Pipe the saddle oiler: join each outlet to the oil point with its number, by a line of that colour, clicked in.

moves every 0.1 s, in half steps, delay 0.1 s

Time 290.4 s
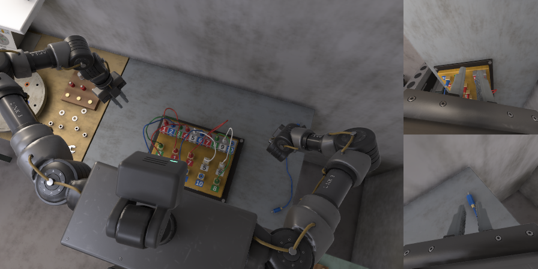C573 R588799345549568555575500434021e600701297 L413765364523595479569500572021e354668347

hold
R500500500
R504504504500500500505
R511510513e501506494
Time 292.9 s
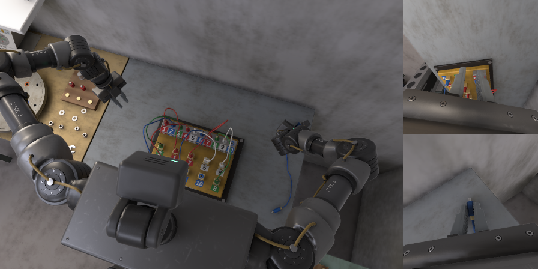C573 R592803353546571554575500434013e603706291 L413765364523595479569500572021e354668347

R466456506484504516500
R455460509476506521500
R447464512473508525500e479486530
R443466510471508527500e472476541
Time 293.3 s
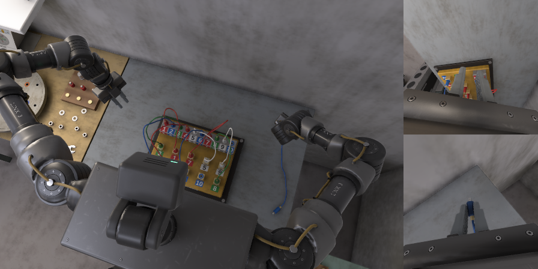C573 R584795354538583541573501432013e602704293 L413765364522595479569500572021e354668347

R443466510471508527500
R441466508469508528500
R441468508471508529500
R440468506473508529500
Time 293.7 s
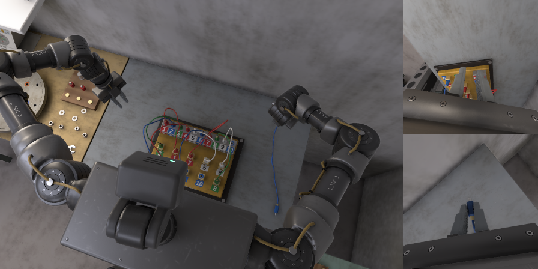C573 R571788356519596519569500427013e596698301 L413765364523595479569500572021e354668347

R440472504473508529500e468464538
R438474501473508529500e464454542
R436476499473510531500e465464534
R435476495475510531500e467474530
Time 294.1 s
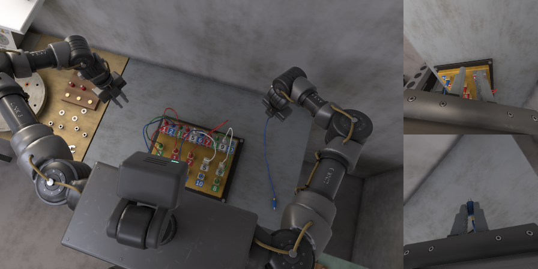C573 R559783356502600502564500423013e589691309 L413765364523595479569500572021e354668347

R435476495475510531500e467474526
R437478495477510531500e467476528
R437478495477510533500e470482521
R436480489477512533500e476492517
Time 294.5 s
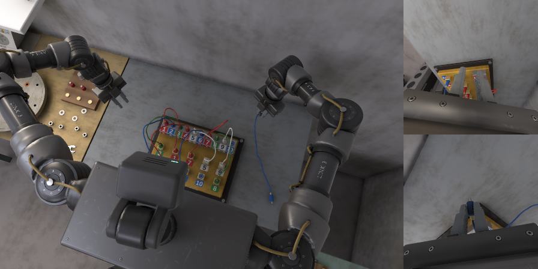C573 R546778355480597486559500419013e582687314 L413765364522595479569500572021e354668347

R439486478477512533500
R443496458479512532500
R447506437480512534500
R451516423481514532500
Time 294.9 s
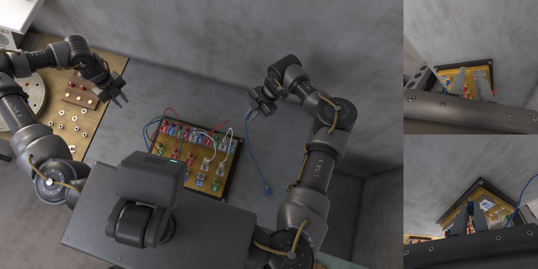C573 R533778346454585473550500414013e584691312 L413765364523595479569500572021e354668347

R455522420483514530500
R458526428487510526500
R462530446492506519500
R466532465495504511500
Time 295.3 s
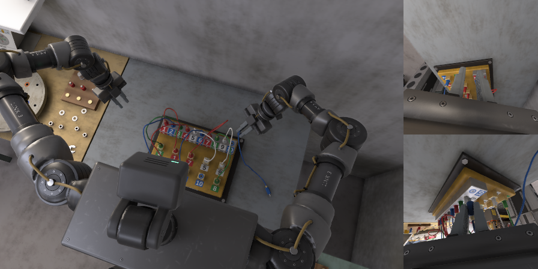C573 R525782333440574470545500411013e591703303 L413765364523595479569500572021e354668347

R472530481
R479524488
R487516493
R496508496
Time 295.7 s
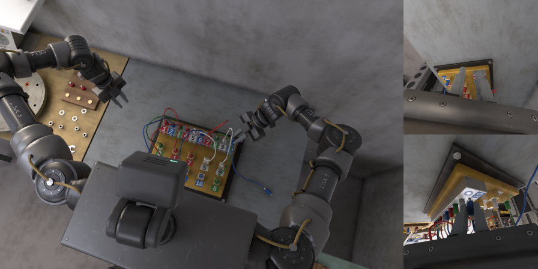C573 R520787330438573470544500410013e590708302 L413765364523595479569500572021e354668347

hold
R500500498
hold
hold
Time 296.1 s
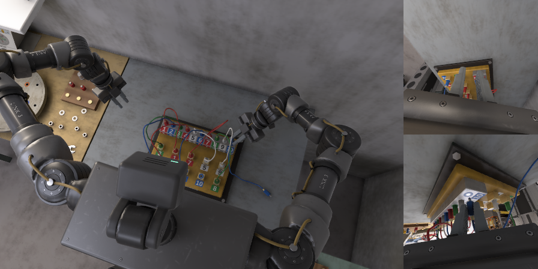C573 R520788330439573470544500410013e590708302 L413765364523595479569500572021e354668347

R500504500
R500510500
R500512500
R502512500
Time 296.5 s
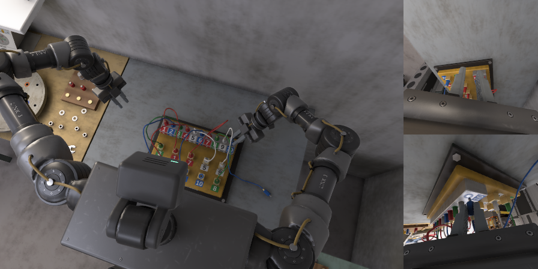C573 R520789330439573470544500410013e589709302 L413765364523595479569500572021e354668347

R502514500
R500516500
R500514498
hold
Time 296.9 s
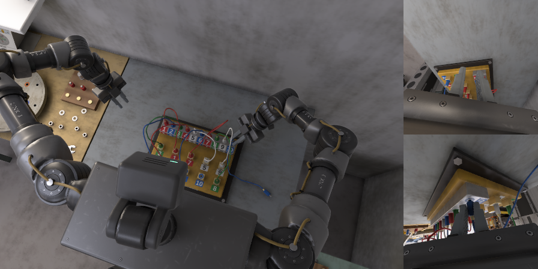C573 R520791330438573470544501410013e588710302 L413765364523595479569500572021e354668347

hold
R500512498
R500518500
R500522500
R500522500
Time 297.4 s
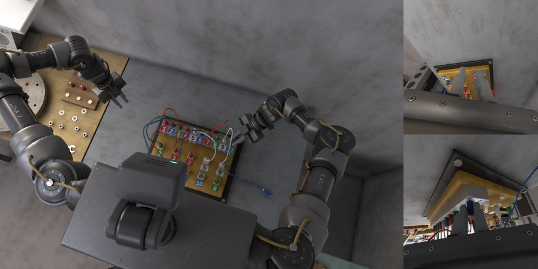C573 R520792330438572470544500410013e587710303 L413765364523595479569500572021e354668347

hold
R500520500
hold
hold
R500508500
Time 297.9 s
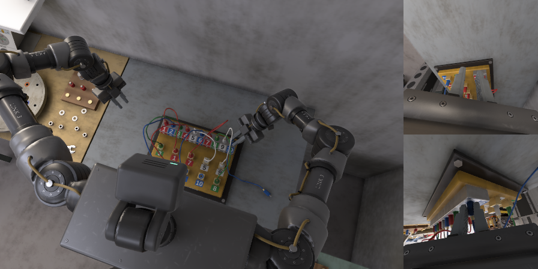C573 R520792330438572470544501410013e587711303 L413765363523595479569500572021e354668347

R500498500
R500496500
hold
hold
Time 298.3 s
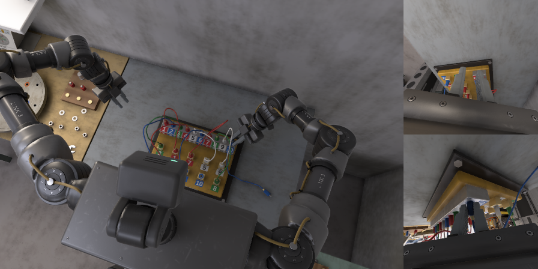C573 R520792330439573470544500410013e588711302 L413765364523595479569500572021e354668347

hold
hold
R500498500500500500510
R500500500500500500508
hold
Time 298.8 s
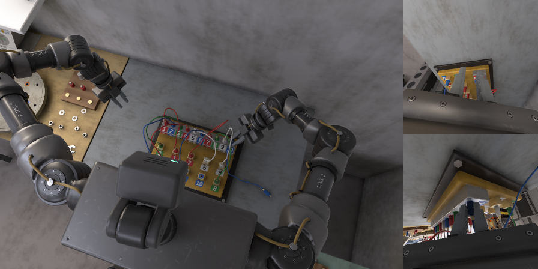C573 R520792330439573470544500410014e587710302 L413765364523595479569500572021e354668347

hold
hold
hold
hold
R504494502
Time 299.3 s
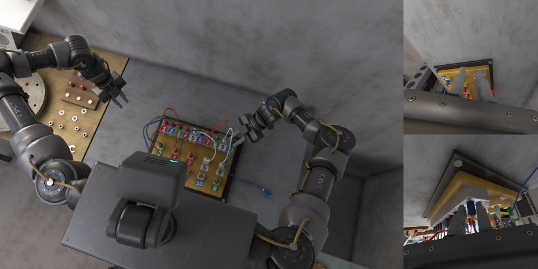C573 R520792330439573470544500410021e587710302 L413765364523595479569500572021e354668347

R511486505
R519474508
R527464511
R533458510500502498500
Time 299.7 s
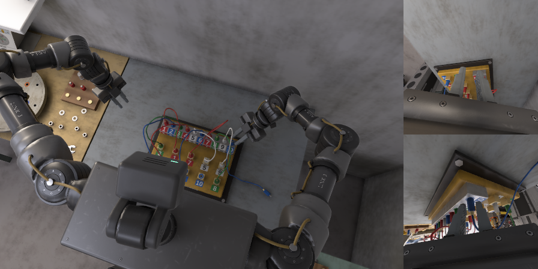C573 R524787332439574470544500410021e590707302 L413765364523595479569500572021e354668347

R535460506502504496500
R540472494505510491500
R540488480506516485500e558482456
R543500467508522479500e562490443
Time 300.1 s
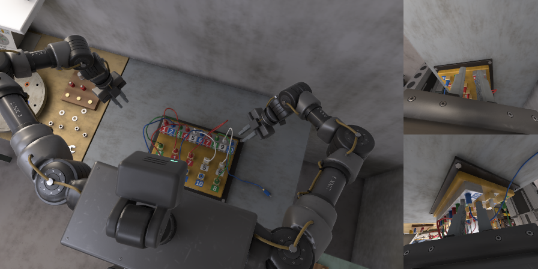C573 R532782331442578477537500407021e599702297 L413765364523595479569500572021e354668347

R544508459507524475500
R543512455507526473500
R541514455507526473500
R543514453507528471500
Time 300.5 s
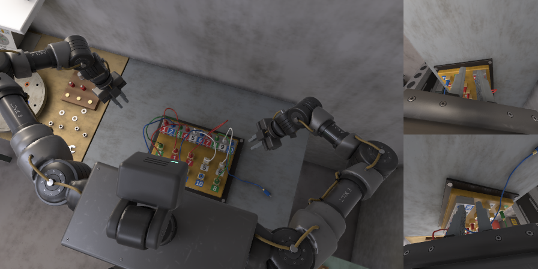C573 R542784321457590493517500402021e609702285 L413765364523595479569500572021e354668347

R543514455505528471500
R543514453501526472500
R541514455499526472500
R541512455499526472500
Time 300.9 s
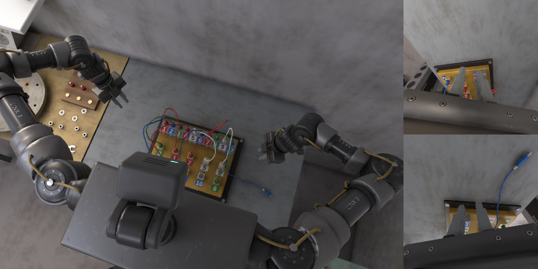C573 R550787313473596500500500400021e614702278 L413765364523595479569500572021e354668347

R538510458499526472500
R532508464497526470500e492490521
R525506469495526470500e481476546
R518504476493526471500e467466568
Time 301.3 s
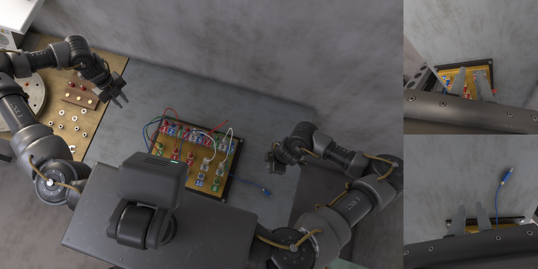C573 R557788305493600502481500402021e613700281 L413765364522595479569500572021e354668347

R512502481493528471500e454466579
R508500481491528473500e443460587
R510500481489528473500e435460586
R510498481487526473500e428460582
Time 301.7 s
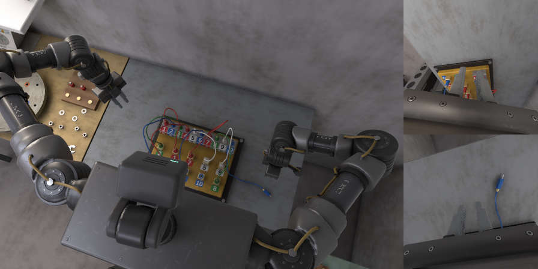C573 R559789301515599494460500408021e603692297 L413765364523595479569500572021e354668347

R510500481487526473500e424464577
R510500481487528473500e426474564
R508500481485528475500e431482552
R508498481483528476500e436488543
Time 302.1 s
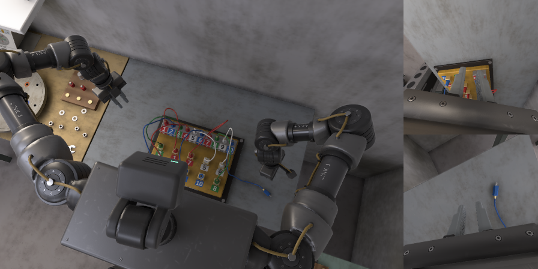C573 R561789297529594482446501416021e588686311 L413765364523595479569500572021e354668347

R506500481481526476500e447502532
R498502480482526478500e445512528
R488506479480526478500e433510531
R474510481478526478500e423518530
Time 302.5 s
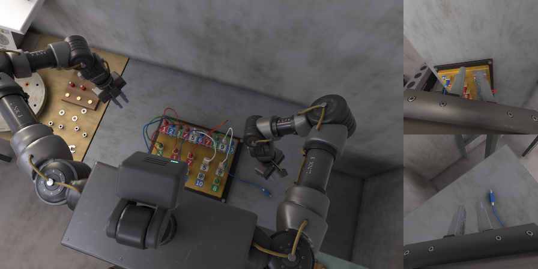C573 R560789293539583461429500430021e576687317 L413765364522595479569500572021e354668347

R462512480478524480500e420530525
R455518479478522482500e416534521
R458524482480520484500
R468530485485514488500
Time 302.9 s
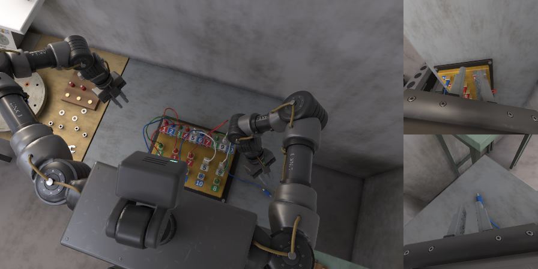C573 R552793289542572445420500440021e559694321 L413765364523595479569500572021e354668347

R481532490491510493500
R493530493496504498500
R500522496
R502512498500500500500
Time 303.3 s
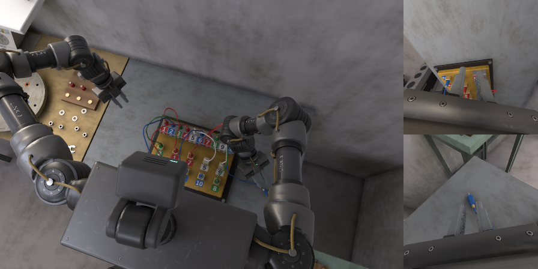C573 R550799288541568440417500444021e554701320 L413765364523595479569500572021e354668347

R500504500
hold
hold
hold
R509508491500500500505
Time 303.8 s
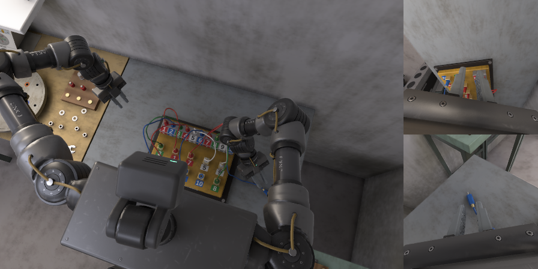C573 R550799288541568440417500444021e554701320 L413765364523595479569500572021e354668347

R516516480
R523526469
R525532467
R521534472
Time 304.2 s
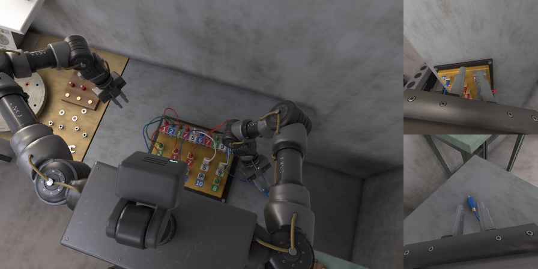C573 R553803284541568440417500444026e557706318 L413765364523595479569500572021e354668347

R514532482
R505526491
R502520498
hold
